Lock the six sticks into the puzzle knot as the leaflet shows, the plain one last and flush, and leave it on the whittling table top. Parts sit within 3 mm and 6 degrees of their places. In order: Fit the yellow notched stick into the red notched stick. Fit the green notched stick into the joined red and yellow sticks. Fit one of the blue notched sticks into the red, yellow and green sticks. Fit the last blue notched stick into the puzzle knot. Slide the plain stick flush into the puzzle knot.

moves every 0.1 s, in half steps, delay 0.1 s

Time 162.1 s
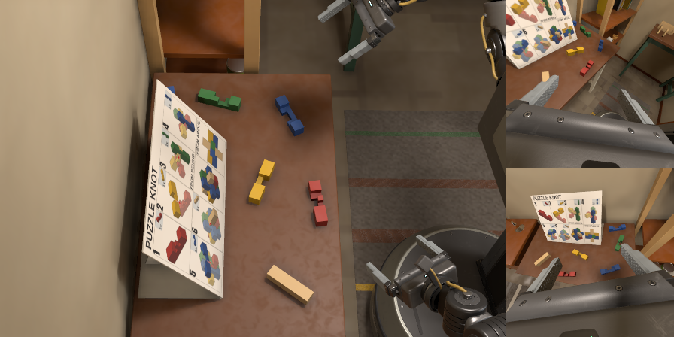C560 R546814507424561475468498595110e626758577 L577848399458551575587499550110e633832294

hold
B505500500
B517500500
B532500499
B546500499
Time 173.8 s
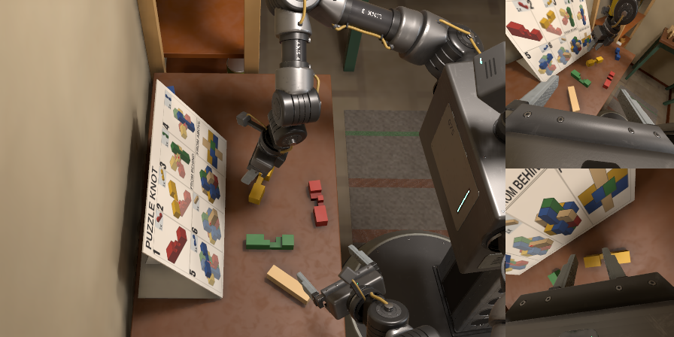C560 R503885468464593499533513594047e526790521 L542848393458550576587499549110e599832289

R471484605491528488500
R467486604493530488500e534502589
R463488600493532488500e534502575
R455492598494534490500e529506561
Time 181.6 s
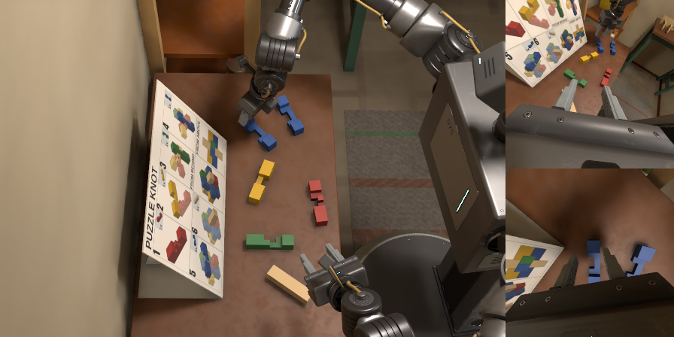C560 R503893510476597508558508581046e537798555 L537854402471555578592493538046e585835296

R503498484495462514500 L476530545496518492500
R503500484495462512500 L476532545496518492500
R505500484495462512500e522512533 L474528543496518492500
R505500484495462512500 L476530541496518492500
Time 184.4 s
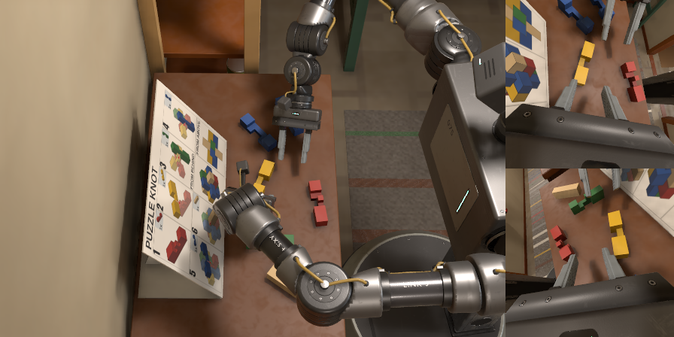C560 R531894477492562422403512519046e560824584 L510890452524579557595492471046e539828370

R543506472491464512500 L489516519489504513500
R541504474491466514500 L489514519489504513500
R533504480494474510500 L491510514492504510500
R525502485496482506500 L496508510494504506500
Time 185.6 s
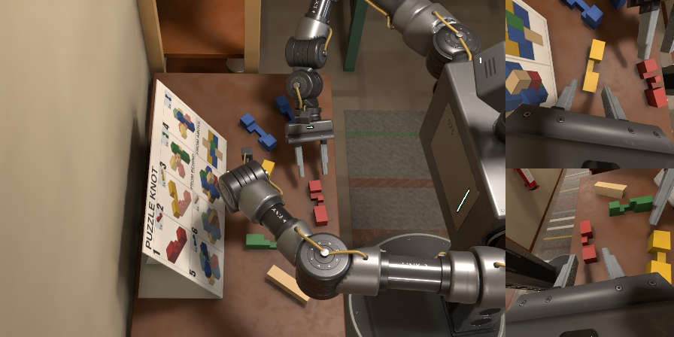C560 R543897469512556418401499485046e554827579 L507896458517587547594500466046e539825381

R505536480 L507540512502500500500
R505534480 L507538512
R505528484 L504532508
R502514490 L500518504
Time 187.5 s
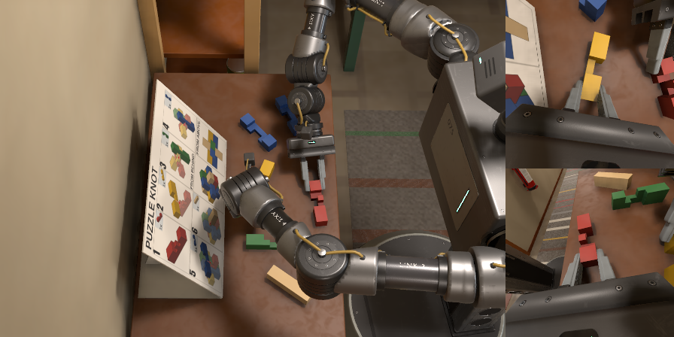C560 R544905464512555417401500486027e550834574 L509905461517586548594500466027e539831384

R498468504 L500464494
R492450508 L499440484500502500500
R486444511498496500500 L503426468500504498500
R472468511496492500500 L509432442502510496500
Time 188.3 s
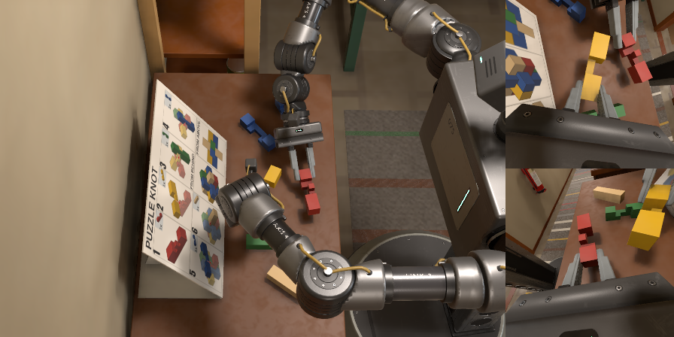C560 R537897467518552417402500478027e549828574 L511888445524585547591498458027e539820368

R477502475500468502500 L552468448512526489500e510480451
R489492468502464504500 L557474471514524491500e510492459
R496488464504462504500 L558480489514524491500e505502472
R502484460504464502500 L556482503516522491500e503510482
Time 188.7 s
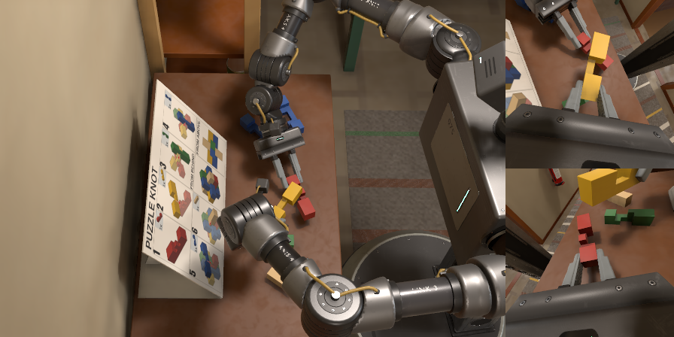C560 R531898463536552423410499457027e538826563 L521881433537579548582496443027e541815356

R506482462504464502500 L553486512514520493500e502512490
R506482468504468502500 L547492512512516495500e504510490
R507486472504474502500 L537498512510514496500
R505490482502484502500 L523512511
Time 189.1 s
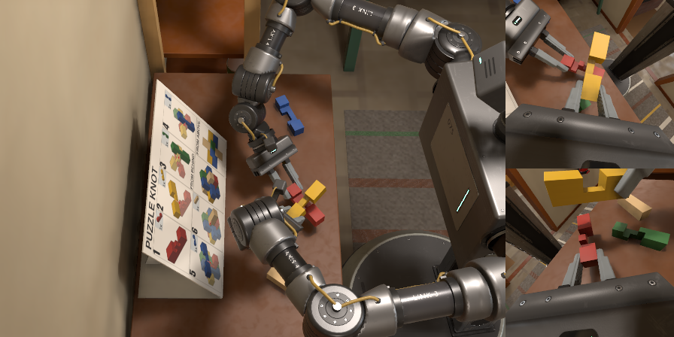C560 R531894455553555436423499436027e529820547 L531878434548573549573499432027e541817353

R504496492502492502500 L511528512504504498500
L502536510502502500500
L498536508
L498522504
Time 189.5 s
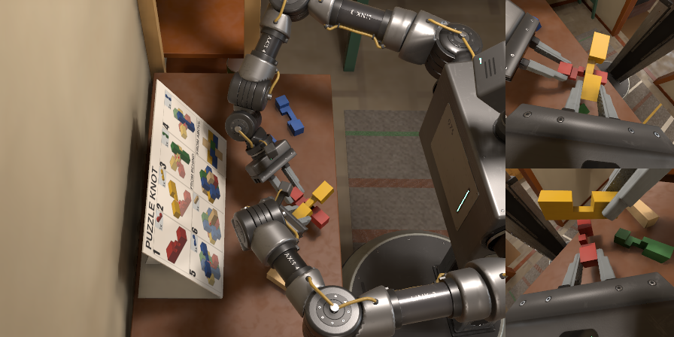C560 R532893453557556441428500430027e526818542 L534883436551570550570500428027e541821354

hold
L500500500
hold
hold
L500502500
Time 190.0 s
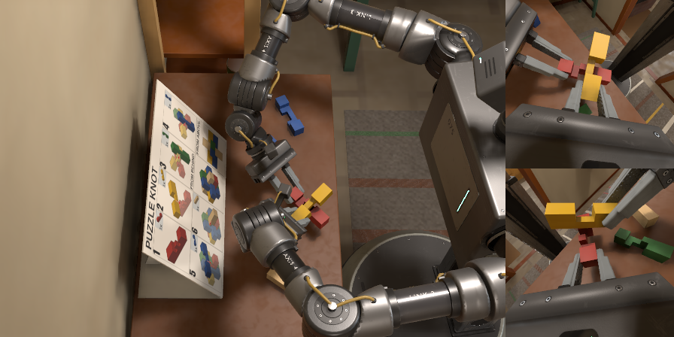C560 R532893453557556441428500430027e526818542 L534886437551570550570500428027e541823355

L500506500502500500500
L498510502
L498510500502498500500
L500510500
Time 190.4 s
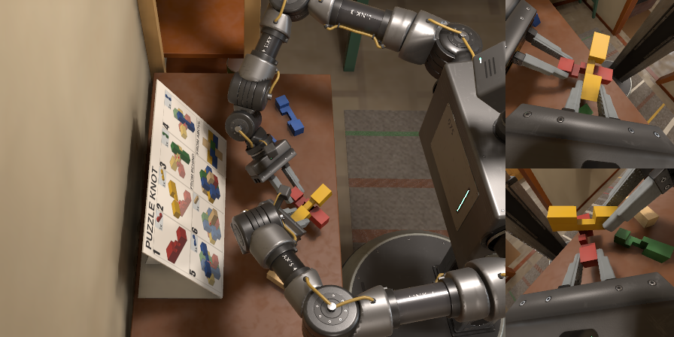C560 R532893453557556441428500430027e526818542 L534887437551570550570501429027e541824355

L500512500
L502510500
L504506502
L508502500
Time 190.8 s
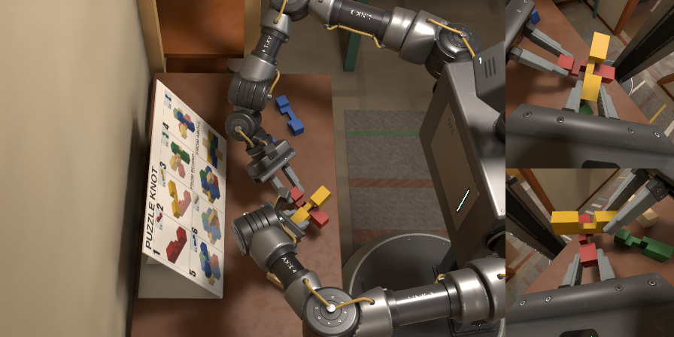C560 R532893453557556441428500430027e526818542 L534889437550570551570501429027e541825355

L510500500
L508498500496500504500
L504496500489500513500
L502496500481500519500
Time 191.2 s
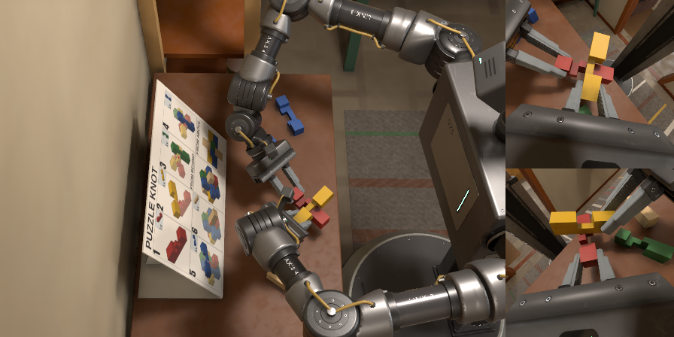C560 R532893453558556441429500430027e526818542 L535889437548572550571501429027e541826354

L504496502477502523500
R500498500 L504494502477502523500
L502500500485500515500
L500506500
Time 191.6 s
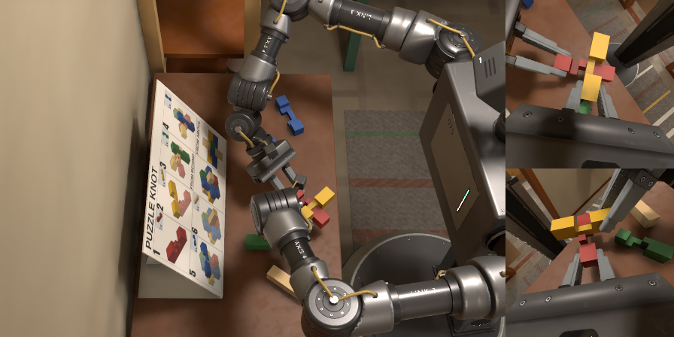C560 R532893453558556441429500430027e526818542 L535889437536585538570502429027e541819357

L498512498
L498512498
hold
hold
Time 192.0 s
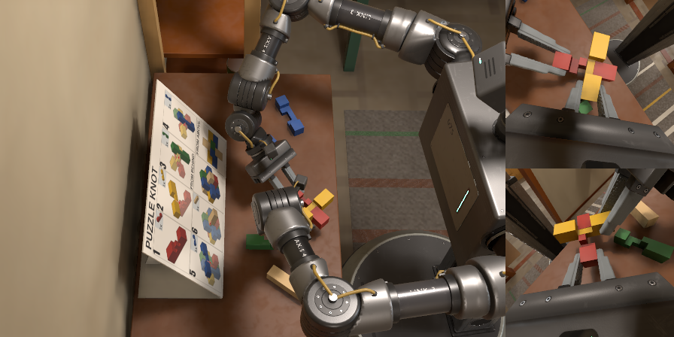C560 R532893453557557441428500430027e526818542 L535891437536586537570502429027e540819358

hold
L500500500500500500515
L500502500500500500513
hold
hold
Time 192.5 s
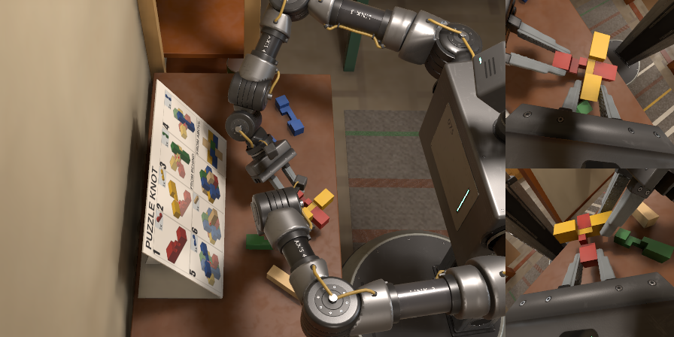C560 R532893453557557441428500430027e526818542 L535891437536586537570502429039e540819357

hold
L500498500
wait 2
L496484494500500500506
L489466484
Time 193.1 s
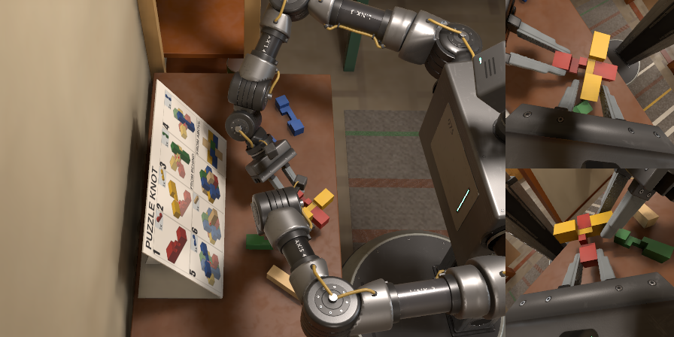C560 R532893453557556441428500430027e526818542 L535891437536586537570502429040e540819358

L487440471
R500500500 L490426460498502502500
R498500506500504500500 L496440464498504504500e513442477
R497502516500510500500 L499464476496506508500e511448487
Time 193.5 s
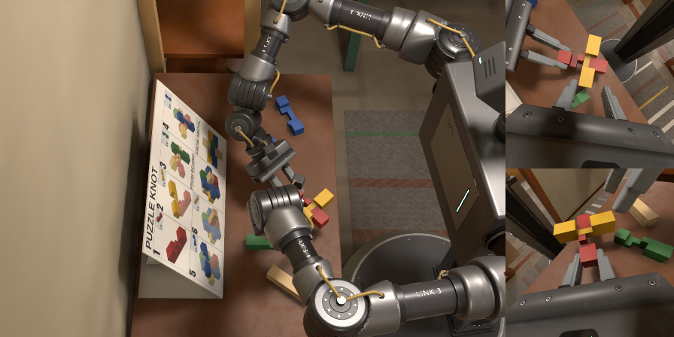C560 R532893453557556441428500431027e526818542 L532878431535586537570502428046e542811354

R493506532500520504500 L501486486493510514500
R490508545502528506500 L500494490491512520500
R488508553502536506500 L500500490489516525500
R488506553502538506500e552500580 L500502490487518527500
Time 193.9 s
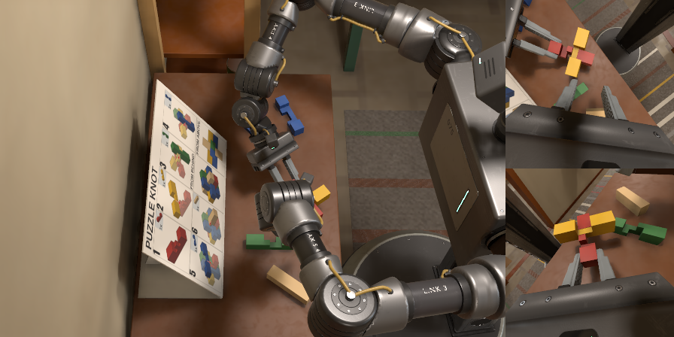C560 R530894460546559433418498443027e531819551 L532876428527591530564506424046e544803352

R488504551504538506500e554500576 L500506492487518529500
R486502549504538506500e555500567 L500506492487520531500
R488502545502538506500 L500512492485520531500
R490498541502538508500 L498512496485520531500
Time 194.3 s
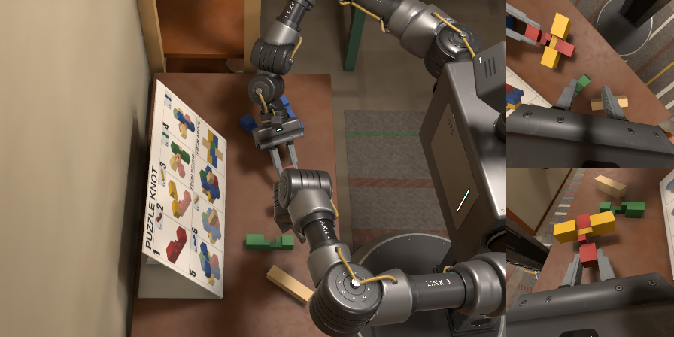C560 R528895470524562425406496467027e542820567 L532877426511598519551511415046e544797355

R492496536504536508500 L498518498487520529500
R491490532504536508500 L496518498487520529500
R491486526502536506500 L496522500487522531500
R493484522502536506500 L498524502485522531500
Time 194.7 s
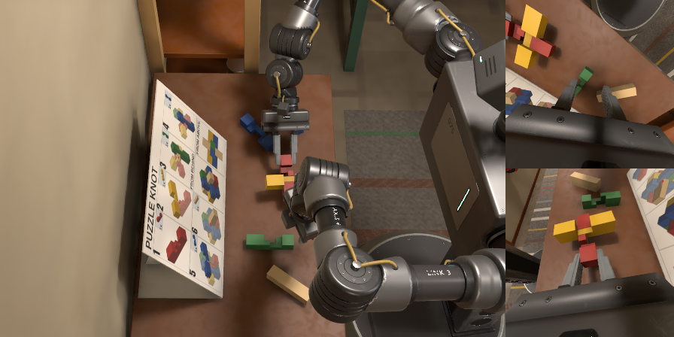C560 R526894477500565424401491492027e553821578 L531880426492599510536512408046e544793360

R495484518502536506500 L498528504485522531500
R497482514502536506500 L496530506485520529500e499490556
R496480510502534506500 L496532506487520529500e503484564
R496476508504534508500 L496532506487522529500e501494566
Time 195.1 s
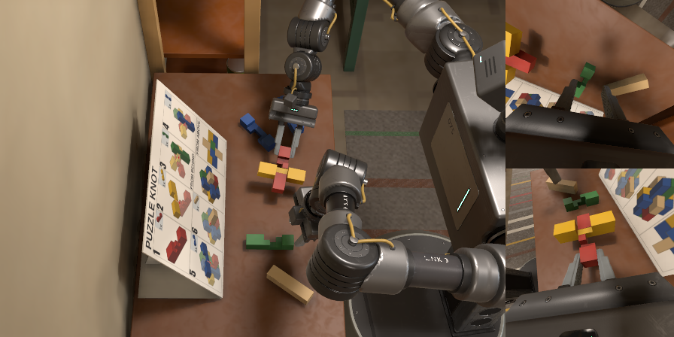C560 R525891481478566428402487518027e561821584 L531886427473596503519508402046e543792370

R498474508504532506500 L498532508487522529500e497508564
R500476506502530506500 L498530508489520527500e497518564
R498482502502524504500 L498526508491516522500
R500488502502516504500 L498516506495510514500
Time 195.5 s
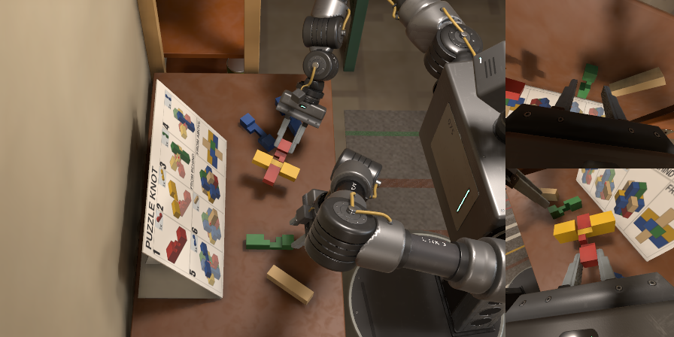C560 R524886482460566436409482539027e564820586 L530893428455589500504502400046e543793383

R500492500500508502500 L498508502496506508500
hold
hold
L502500500
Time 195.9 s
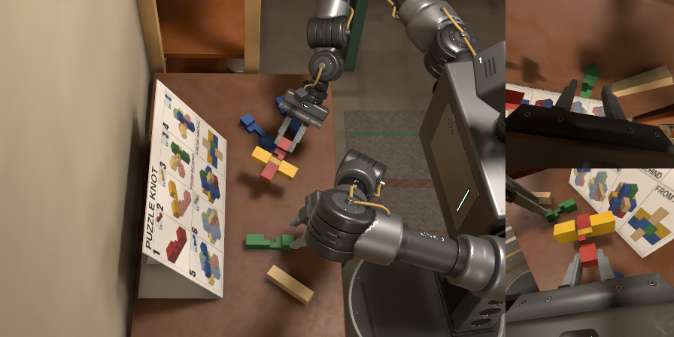C560 R524885482456566439412481543027e563820585 L530894429450587500500500400046e543795388

hold
L498508500
L492520498
L486532499
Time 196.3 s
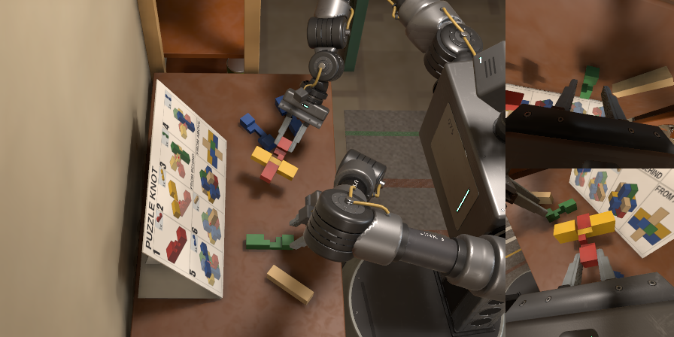C560 R524885482456566439412481543027e563820585 L529895429450587500500500400046e543795389

L484542499
L486542501
L490536498
L494524500
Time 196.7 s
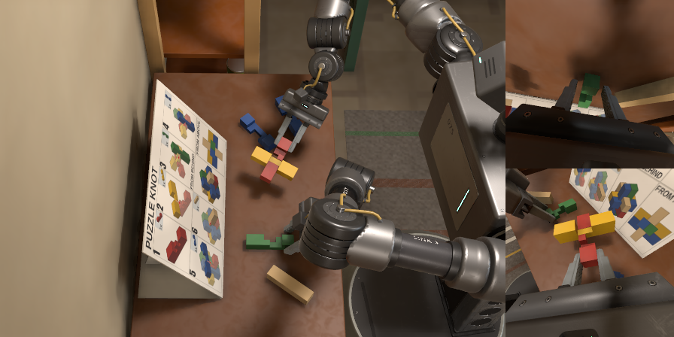C560 R524885482456566439412481543027e563820585 L526904429450587500500500400046e541802388

L498512498
hold
hold
L500500500500500500460
L500500500500500500460
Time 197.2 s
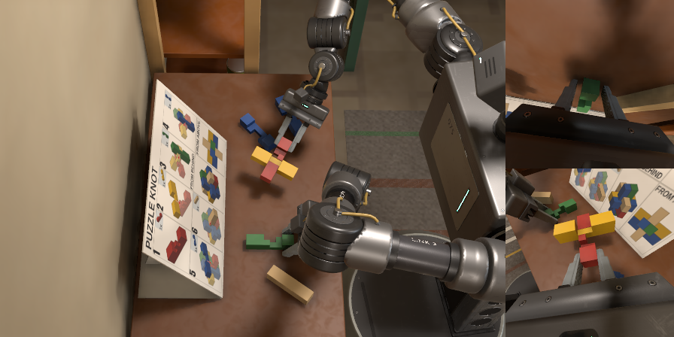C560 R524885482456566439412481543027e563820585 L526906429450587500500500400046e540806388

L500500500500500500460
hold
L500500500500500500470
hold
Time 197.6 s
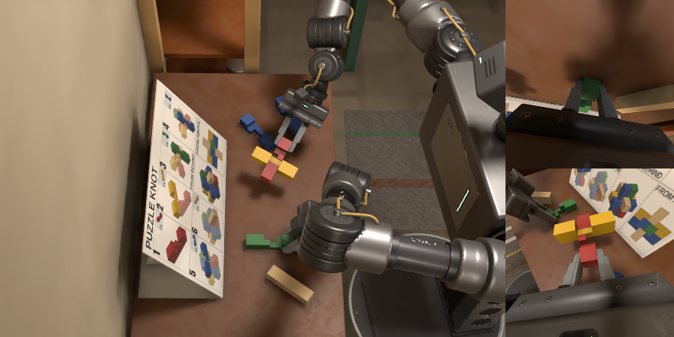C560 R524885482456566439412481543027e563820585 L526906429450587500500500400027e540806387

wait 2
L502480500
L502460502502498500500
L500434508508496500500
L495422518516492499500
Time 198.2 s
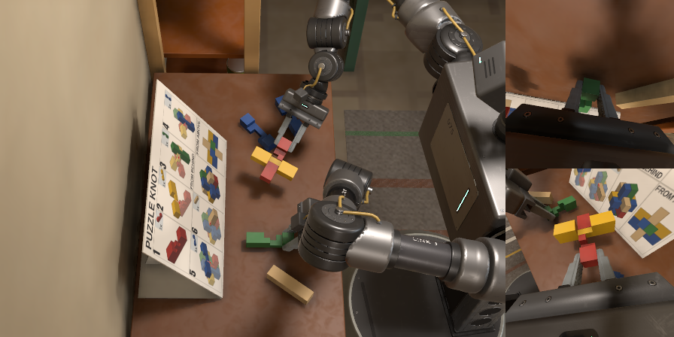C560 R524885482456566439412481543027e563820585 L526902429450587500500501400027e541802387

L485432527524486497500
L478454535532484497500
L474466539536482496500
L474468539536482496500
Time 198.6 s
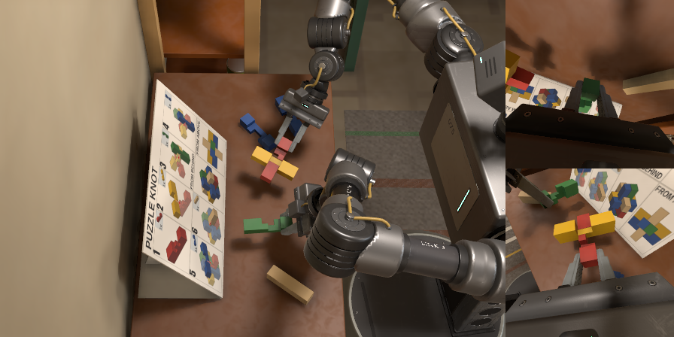C560 R524885482456566439412481543027e563820585 L524889434451587510509516402027e542794380

L476468539536482494500
L476468539536482494500
L476468539536482492500e500510462
L476470537536484492500e500512464
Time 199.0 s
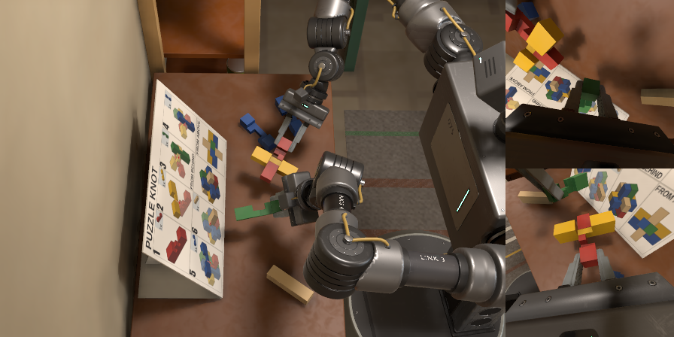C560 R524885482456566439412481543027e563820585 L518883442452584525522539411027e542796371

L478470537536484492500e498520466
L478470535536482492500e497526468
L480472535536482490500e497530470
L480474535536484490500e497532476
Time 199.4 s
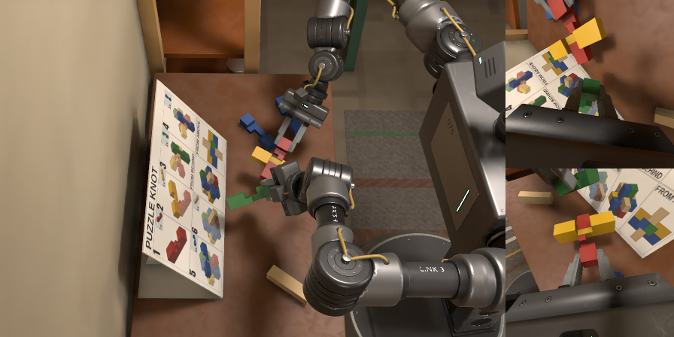C560 R524885482456566439412481543027e563820585 L513877450453579539536558426027e542800365

L480476533536482490500e497534478
L479476531535482488500e497532482
L481478531533482488500
L483480531533482488500
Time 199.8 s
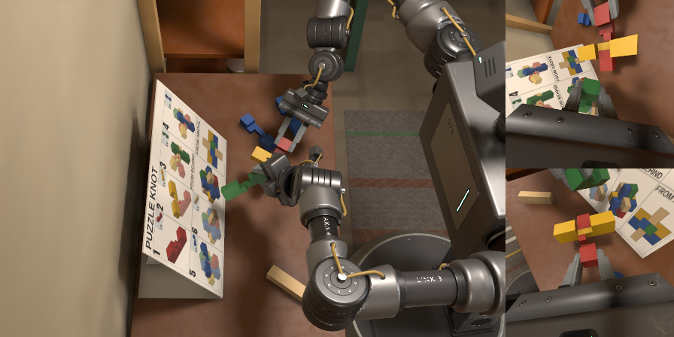C560 R524885482456566439412481543027e563820585 L509872457453572552549570448027e541806360

L485482529533482486500
L483482527533482486500
L485484527533482486500
L487486525531482487500
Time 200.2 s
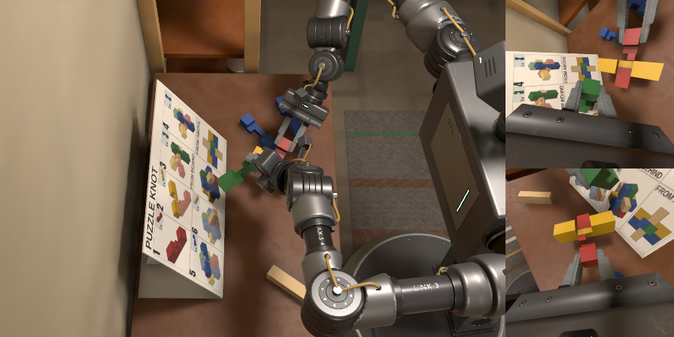C560 R524885482456566439412481543027e563820585 L506868463452563562561574472027e541813358

L487486525531480485500
L487488523531480485500
L489492521531480485500
L491494518531480485500
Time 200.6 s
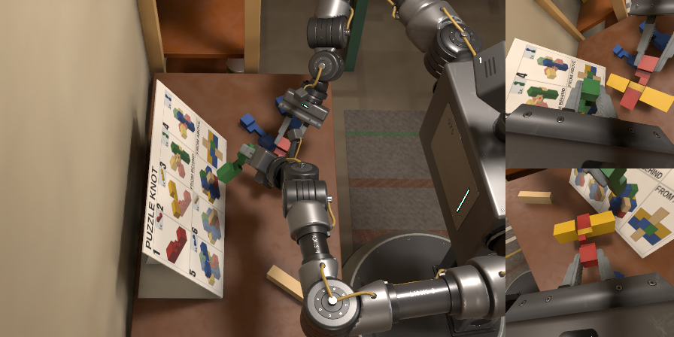C560 R524885482456566439412481543027e563820585 L503865468450554568571570497027e540822358

L491496518529478483500
L491496518529478483500
L491498518529478483500
L493500516529478483500
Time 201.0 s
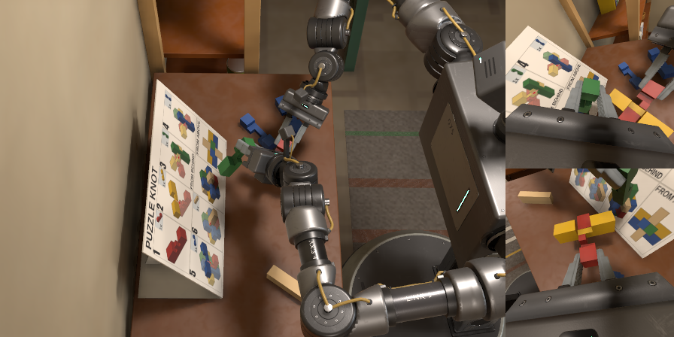C560 R524885482456566439412481543027e563820585 L501864472446546570578559522027e540830359

L493502514527476483500
L493502512527476483500
L495504512527476485500
L496506510525476485500
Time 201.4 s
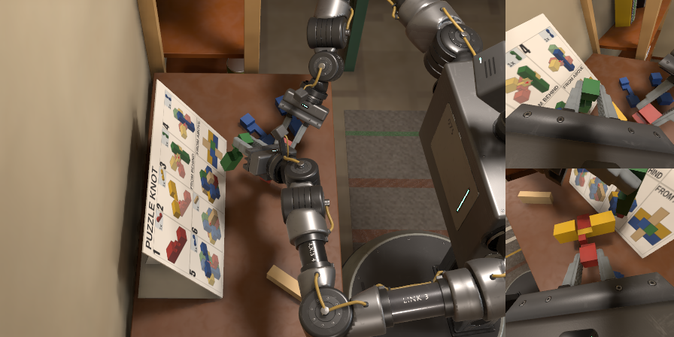C560 R524885482456566439412481543027e563820585 L499865475439539569579542545027e541839361

L496508510525474483500
L494506508525474483500
L494508510525474485500
L496508508525474485500
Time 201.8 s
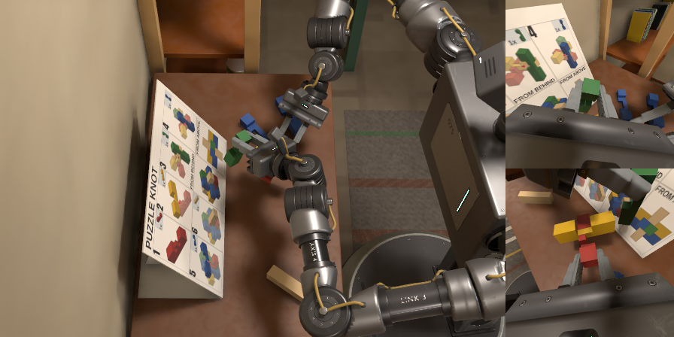C560 R524885482456566439412481543027e563820585 L498866477432535564573522565027e543848365

L496510508525472485500
L498510508525472485500
L498512508523472485500
L504512508523474485500
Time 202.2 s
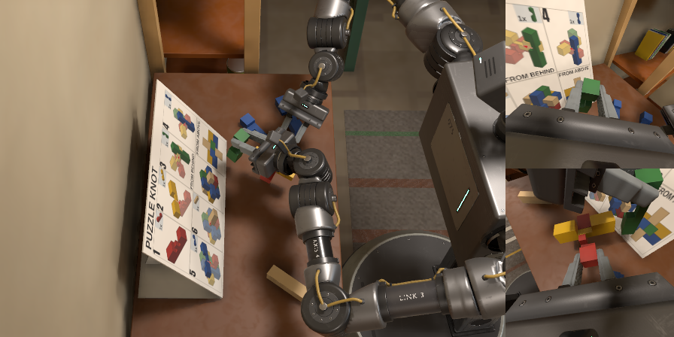C560 R524885482456566439412481543027e563820585 L497868479424532556560502580027e545856371

L520512509518478489500
L539510510512486493500
L546508504
L542506494
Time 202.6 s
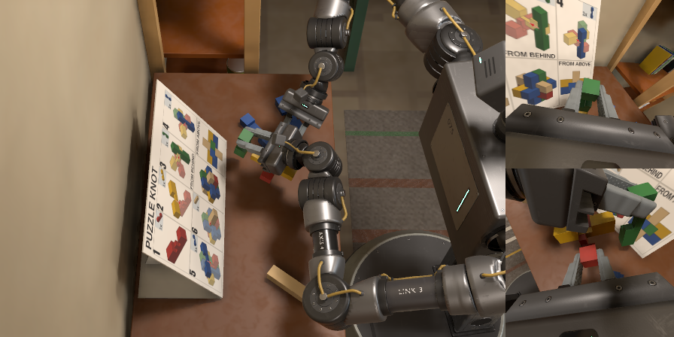C560 R524885482456566439412481543027e563820585 L501871481419532549547487587027e546860377

L524504493
hold
L500500500
hold
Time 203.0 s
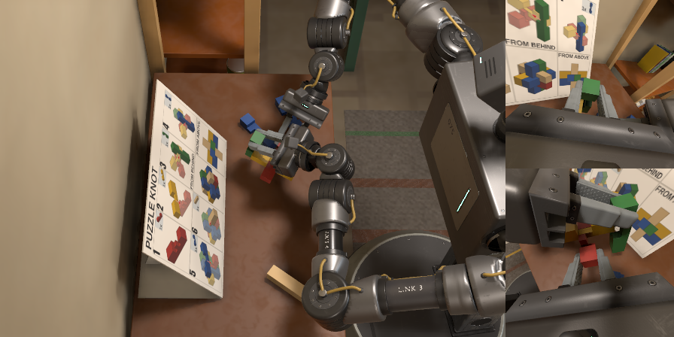C560 R524885482456566439412481543027e563820585 L506872480419532548546486587027e546858376

hold
L500496498
L500492498498498500500
L500490496
